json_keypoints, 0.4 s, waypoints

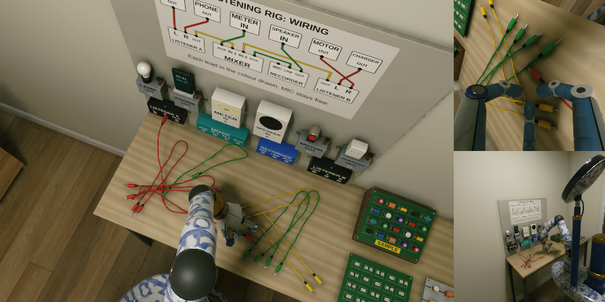R 443 -86 47, 4 -56 -83, -3 83 -56, 26, tips 0 -21 132, 18 10 132, -18 10 132. Base. Camera 199 -103 1282, 35 13 -93, 38 -92 1
{"arm": {"points": [438.2, -18.3, 145.7, 443.6, -104.6, 59.4, 442.0, -67.0, 33.7], "thumb": [0.0, -20.9, 132.2], "index": [18.3, 10.3, 132.3], "middle": [-17.7, 10.2, 132.2]}, "base": [0.0, 0.0, 0.000]}

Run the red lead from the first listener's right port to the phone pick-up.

{"arm": {"points": [440.1, -23.2, 138.3, 441.1, -109.3, 51.6, 441.3, -71.6, 26.1], "thumb": [0.0, -20.5, 132.1], "index": [18.4, 10.3, 132.3], "middle": [-17.0, 9.8, 132.2]}}
